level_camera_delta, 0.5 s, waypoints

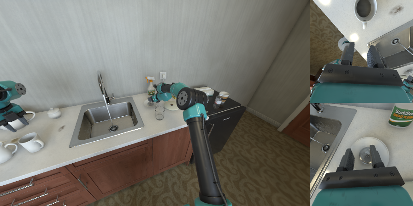R -34 523 864, -66 50 57, 65 0 76, 44. L -671 381 372, -6 100 5, 35 -3 94, 36. Camera 1521, 0 55 83, 100 0 0

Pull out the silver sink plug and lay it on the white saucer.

R515421440500500500500 L500500501
